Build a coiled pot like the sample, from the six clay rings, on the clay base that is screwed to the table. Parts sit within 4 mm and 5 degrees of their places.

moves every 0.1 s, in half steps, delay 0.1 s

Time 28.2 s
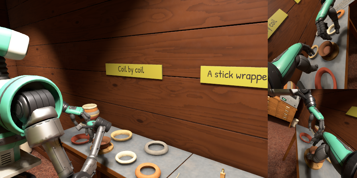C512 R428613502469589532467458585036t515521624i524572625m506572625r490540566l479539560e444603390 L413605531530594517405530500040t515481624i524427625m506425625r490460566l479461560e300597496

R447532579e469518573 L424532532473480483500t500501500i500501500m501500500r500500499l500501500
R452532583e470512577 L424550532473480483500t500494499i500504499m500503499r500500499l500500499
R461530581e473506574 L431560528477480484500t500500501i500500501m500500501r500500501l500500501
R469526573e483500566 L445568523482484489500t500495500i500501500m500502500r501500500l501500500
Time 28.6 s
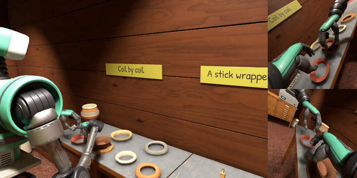C512 R417620519469589532467458585036t515521624i524572625m506572625r490540566l479539560e439606405 L397613537540592504411540479035t515478624i524429625m506428624r490460565l478461559e288595485

R479520557e501494552 L461560515487490493500t500502501i500498501m500499501r500500501
R488512538e512490534 L479542511493494496500i500499500
R497506522e510492519 L491524504497496497500
R499504512 L496512501498498500500t500501500
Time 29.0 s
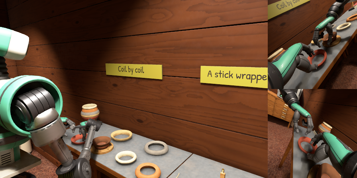C512 R413624530469589533467458585036t515521624i524572625m506572625r490540566l479539560e440605413 L390624540544590499415542469036t515478625i524428626m506428625r490460566l479461559e286595479

L496506499
hold
L500500500
hold
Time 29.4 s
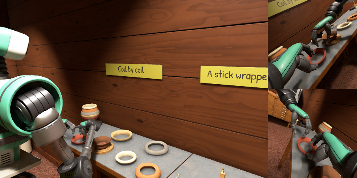C512 R413624531469589533468458585036t515521624i524572625m506572625r490540566l479539560e440605414 L389625540545590499415542468036t515479625i524428625m506427625r490460566l479461559e286595479

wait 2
R498510501 L503510503
R495524503498500501500e510498502 L507522504
R494538509e517494504 L511536505498498500500
R495544511e510496509 L513542507
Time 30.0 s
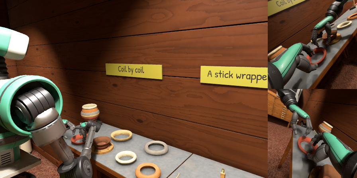C512 R412628532469589532468458585036t515521624i524572625m506572625r490540566l479539560e441604414 L390628541544590499415542468036t515479625i524428625m506427625r490460566l479461559e287596479

R495538511 L513538507
R496530507t500503500i500498500m500497500 L509530504t500496500i500503500m500503500
R497518505t500505500i500495500m500495500 L504518501t500494500i500505500m500505500
R498510501t500507500i500493500m500493500 L502508500i500507500m500508500
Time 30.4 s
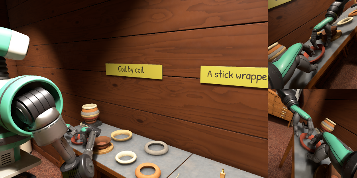C512 R412635534468589532468458585034t515522624i524571625m506571625r490540566l479539560e441604416 L393636542545589498415542468033t515477625i524429625m506429626r490460566l479461559e290598480

R500506500t500509500i500493500 L500506500t500495500
R500506500t500503500m500495500 L500506500t500495500i500505500m500506500
Rt500503500i500495500m500495500 Li500505500m500505500
Rt500499500i500499500m500499500 Lt500499499i500502499m500502499
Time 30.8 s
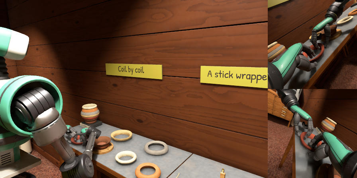C512 R411636534469589532468458585019t515531624i524564625m506564625r490540566l479539560e441604416 L393636542545590499415542468020t516470624i524435625m506436626r490460566l479461559e290598479

Rt500506499i500497499m500497499r500500499l500500499 Lt500490497i499506498m500506498r500500498l500500499
Rt501516495i499492497m500493496r500500497l501500497 Lt501481494i499509497m499510496r500500497l500500497
Rt502525490i498487495m500488494 Lt503473489i498514496m499514494r500500497
Rt503526489i498488496m499487494r500500497 Lt503474489i498512496m499514494r500500497
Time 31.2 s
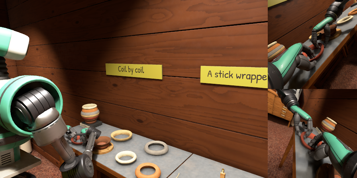C512 R411637534469589532468458585011t515535623i523560624m506561625r490540565l479539559e441604416 L393637542544590499415542468010t515465623i523441624m506440625r490460565l479461558e291598479

Rr500500497l501500497 L500498500t503474488i498512495r500500497l501499498
R500492500i498489496 L500492500l501499498
R500484500t504525489i498489496m500487495r500500497 L500484500m499514493r500500497l501499498
R500474500r500500497l500500498 L500476500l500500498
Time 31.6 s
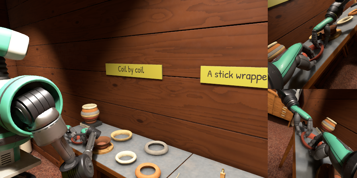C512 R411636534468589532468458585008t515536623i523558624m505560624r490540561l479539555e441604416 L393636542545589499415542468008t515464623i523442624m506441625r490460561l479460555e290598480

R500468500 L500470500t502482493i499509497m500510495r500499497l500500498
R500472500i499488495r500501497l500500498 L500472498t502484494l500500498
R500480500 L500480498t502481492i499510497m500511495r500499498l500499498
R498488500 L500488498t502477490i498512495m499512494r500499498
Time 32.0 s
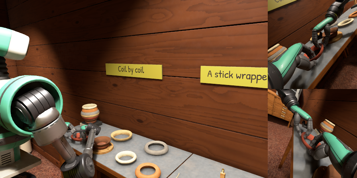C512 R411631534469589532468458585007t515536623i523558624m506559625r490540558l479539553e442604416 L393630542545589499415542467008t516464623i523441624m506441625r490459558l479460552e289597480

R498492500t503525489r499501499l500501499 L500492500t502474489i498513495m499513494
Lr500499499l500499499
Lr499498499
Rm499488493r500501499l500501499 Lt502474488
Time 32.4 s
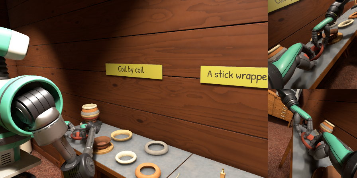C512 R411629534468589532468458585007t516536623i524558624m506559625r490541557l479540552e442604416 L393629542545589499415542468007t516464623i524441624m506442625r490458556l478458551e289597481

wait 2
R509492498502502499500 L511492499502502499500
R521484497505502497500 L523484498505504497500
R539474493507504498500 L541474494507504498500
R552464489509506496500 L556468490509506496500
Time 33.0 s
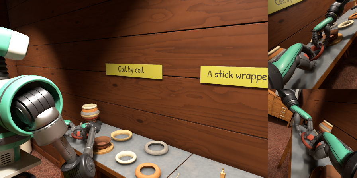C512 R413628534470589533468457585007t516536623i524558624m506558624r490542556l478541551e443604415 L395628542546589499415543469007t516464623i524441624m506442625r490457556l478458551e290597481

R567456480512508495500 L572458485514508495500
R577452472514510493500 L582452479514510493500
R582454461514510493500 L586454468514510493500e555520512
R579462448512510495500 L584462455512510495500e557520502
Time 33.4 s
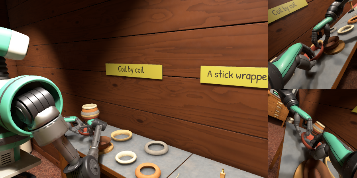C512 R427620530475587542471452583007t516536623i524558624m506559624r490542556l478541551e448602408 L409620539549587504416549478007t516464623i524441624m506442625r490457556l478458551e298600485

R565480430507512496500 L570480437509512498500e544518490
R552498418504512499500 L556498426504512499500
R540518425502508499500 L542520430500508498500
R531532442500506500500 L535532445500506498500
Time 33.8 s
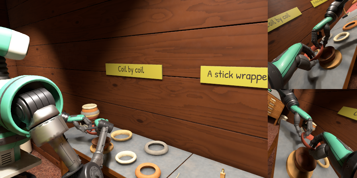C512 R441615516481585549477448582007t516536623i524558624m506559624r490542556l478541551e453600392 L424615527552586505415552487007t516464623i524441624m506442625r490457556l478458551e307604484

R521534466500504500500e495494462 L523534467500504500500
R512524485 L512526485
R505514495 L505516495
R503508497 L503508497
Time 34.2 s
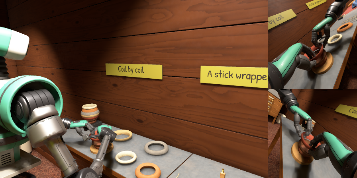C512 R446621508483585550479447582007t515536623i524558624m506559624r490542556l478541551e453598382 L429621519552585504415552490007t516464623i524441624m506442625r490457556l478458551e309606480

R500504498
hold
hold
hold
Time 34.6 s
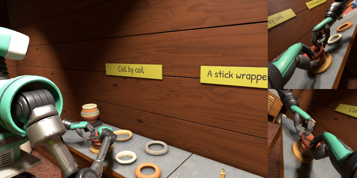C512 R446622507483585550479448583007t515536623i524558624m506559624r490542556l478541551e453597382 L429622518552585504416553490007t516464623i524441624m506442625r490457556l478458551e309606480

hold
R500506500 L500506500501500502500
R500512500501500502500 L500510500
R500514500 L500512500
R500512500 L500512502t501475489i497514495
hold
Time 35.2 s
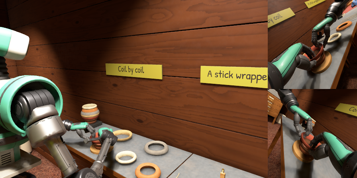C512 R446625507482585550479447582007t515536623i524558624m506559624r490542556l478541551e453598382 L429624518552586504415552490007t516464623i524441624m506442625r490457556l478458551e309606480

R498502501
hold
hold
Rt502519493i498491497m499491496r500501500l500501500 L500500500t501481492i499510496m499509495
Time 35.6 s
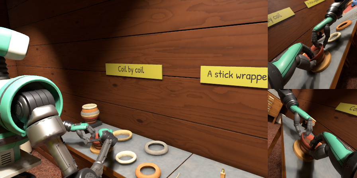C512 R446625508482585550479447582007t516536623i524558624m506559624r490542556l478541551e452598382 L429625519552586504415552490007t516464623i523441625m506442625r490457556l478458551e309606480

Rt501507498i499497499m500497499l500501500 Lt500493498i500504499m500503499
Rt500499500i500501500m500501500r500499500l500499500 Lt500501500i500499500m500499500
Rt500499500r500499500l500499500 Lt500501500
Rt500499500i501502500m500502500 Lt500501500i500498500m500498500
Rt500499500i500503500m500503500 Lt500501500i500497500m500498500
Rt500494500i500506500m500506500r500500501l501500501 Lt500505500i500494500m500494500r500501501l500501501
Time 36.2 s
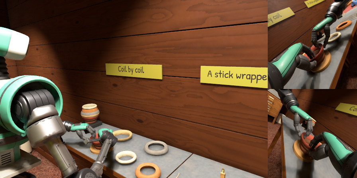C512 R446625508482585550479447582013t515533624i524561624m506561625r490542556l478541551e452598382 L429625518552586504415552490013t516467624i523439625m506439625r490457556l478458551e309606480

Rt500488500i500511501m500510500r500499504l501498503 Lt500513500i500488500m500489500r500501502
Ri500509501m500509501l501499505 Lt500511500i501491500m500490500r500502506l501502505
Rt500493501i500506501r500499507 Lm500493500r500501504l501501504
Rl500500502 Ll501501506
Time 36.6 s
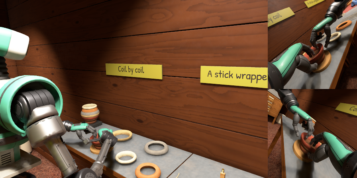C512 R446625508482585550479447582033t515523624i524570625m506571625r490541560l478539555e452598382 L429625518552586504415552490034t515477624i523429625m506429625r490459560l478460554e309606480

Ri500501500m500501500r500500504l500500502 Lr500502503
Ri500501500r500500502 Lr500502503l500501504
Rr500500502 Lr500501503l500500502
Rl500500502 Lr500500502
hold
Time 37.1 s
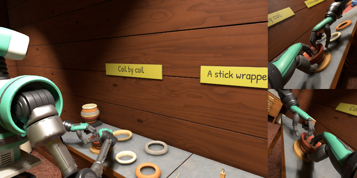C512 R446625508482585550479447582036t515521625i524572625m506572625r490540566l478539558e452598382 L429625518552586504415552490036t515479624i524428625m506428625r490461565l478461559e309606480

Lr500499501
R500498498l501500501 L500498500r500499501
R501488496 L496488499
R502474492 L492472498
R505454489 L488454499
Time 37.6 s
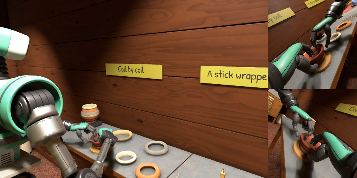C512 R446623507482585550480447582036t515521625i524572625m506572625r490540566l479539559e453597381 L429622518552586504415552490036t515479624i524428625m506428625r490460566l478461560e309606480

R508442494 L489440503500500502500
R522452526498500501500 L507430522497502503500e528498530
R538468561495500503500 L527432546493500502500
R551482585495500503500 L549450568491500504500
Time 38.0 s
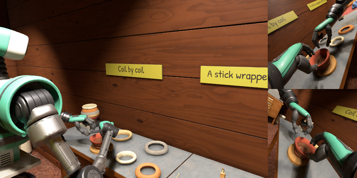C512 R451613511481585549480448583036t515521625i524572625m506572625r490540566l479539559e457596387 L430608523550586502414550489036t515479624i524428625m506428625r490460566l478461560e314605486

R555492590493500502500 L560472581490500506500
R558496589493500504500 L563492584490500506500
R561498586493500504500 L562510580491500504500
R562508580491500504500 L556536572491500504500
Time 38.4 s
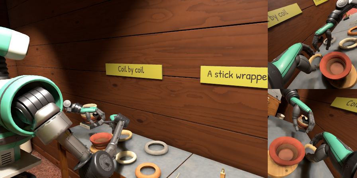C512 R464612530478587544481452586036t515521625i524572625m506572625r490540566l479539559e462594409 L443607539546589496412545486036t515479624i524428625m506428625r490460566l478461560e331600500

R563522570489500503500 L548558562493500504500
R550542539491502504500 L535570548495498503500e534478527
R533554508493502504500 L525568533498498501500e522484518
R517548490 L512554519e512490511
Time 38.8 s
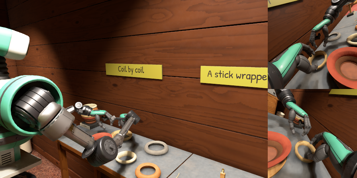C512 R474621538475589538483458589036t515521625i524572625m506572625r490540566l479539559e463590422 L451620550544590492411542484036t515479624i524428625m506428625r490460566l478461560e340595506

R507530489 L506534508e506494508
R500518492 L501518504500500500500e498494508
R499508496498500500500 L501510504e496494507
R500502498 Le497496505
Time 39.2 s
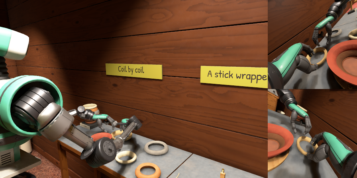C512 R475625537475589537483458589036t515521625i524572625m506572625r490540566l479539559e462590422 L452624551544590491411542484036t515479624i524428625m506428625r490460566l478461560e341593507

hold
hold
hold
hold
R499510504 L502510500500498500500
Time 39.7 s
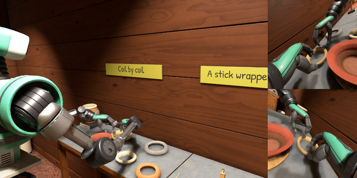C512 R475625537475590537483458589036t515521625i524572625m506572625r490540566l479539559e462590422 L453625551544590491411542484036t515479624i524428625m506428625r490460566l478461560e340593508

R499524506 L506522500
R497536512 L513536499e512496501
R497542514 L516542502e515490508
R497538514 L513538505e515492506
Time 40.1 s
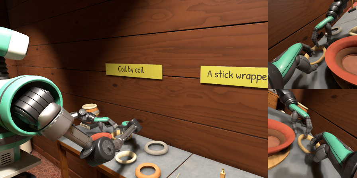C512 R474632539475589537483458589036t515521625i524572625m506572625r490540566l479539559e460591425 L455632551543590491411542484036t515479624i524428625m506428625r490460566l478461560e343592508

R498530510t500504500i500497500m500497500 L508528502t500499500i500501500m500503500e515496500
R499516504t500506500i500495500m500495500 L504516501t500497500i500504500m500505500
R500508500t500508500i500493500m500492500 L500506500t500494500i500506500m500507500
R500506498t500505500m500495500 L498504500t499490500i500510500
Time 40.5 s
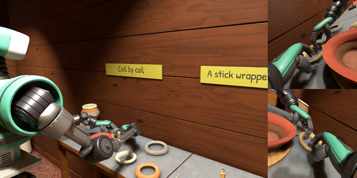C512 R474636540475589537483458589026t515527625i524568625m506567626r490540566l479539559e458591427 L456636552544590492411542484029t516476624i524432625m506432625r490460566l478461560e345592507

R500504498t500505500i500495500m500495500 L498504500i500504500m500505500
Rt500504500i500495500m500496500 L500504500t500498500i500504500m500505500
Rt500506498i500497499m500497498r500500499 Lt500498500i500502500
R498502500t501515495i499494498m500493497r500500497l500500498 Lt500502500i500499500m500500499
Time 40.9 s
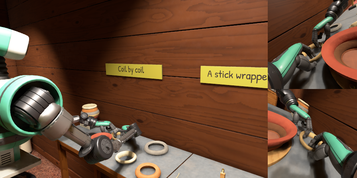C512 R474637540475590537483459589015t515532624i524562625m506562625r490540566l479539559e458591427 L456637551544590492411542484017t515470624i524438625m506438625r490460566l478461560e345592507

Rt501516494i499494498m500493497 Lt501494499i499502500m500502499r500500499l501500499
Rt502522490i498490496m499490495r500500497l501500497 Lt500500501i500501500m500502500r500500501l501500500
Rt503524490i498489496m499488495r500500497 Lt500497501i500504501m500503501
Rt503525489i498487495m499486494l501500498 Lt500503501i500504501m500504501r500500501
